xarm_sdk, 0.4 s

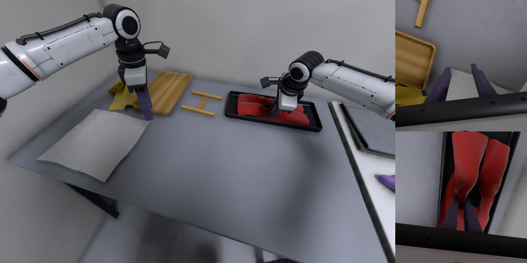R 650 -307 26, 36 -9 -93, 90 -22 37, 13. L 571 167 103, 0 0 -100, -98 -22 0, 50. Base. Head 0 48. Camera 149 0 466, 67 0 -74, 0 -100 0
right.set_servo_cartesian([649.8, -306.6, 26.0, 158.0, 0.1, 76.1])
right.set_gripper_position(86)
left.set_servo_cartesian([571.0, 167.0, 103.1, -179.8, -0.2, -77.5])
left.set_gripper_position(332)
base.move(0.0, 0.0, 0.0)
head.move(-0.1, 48.0)

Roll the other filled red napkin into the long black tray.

right.set_servo_cartesian([649.5, -306.9, 25.8, 158.0, 0.2, 76.1])
right.set_gripper_position(172)
left.set_servo_cartesian([570.8, 166.8, 103.0, -179.8, -0.2, -77.4])
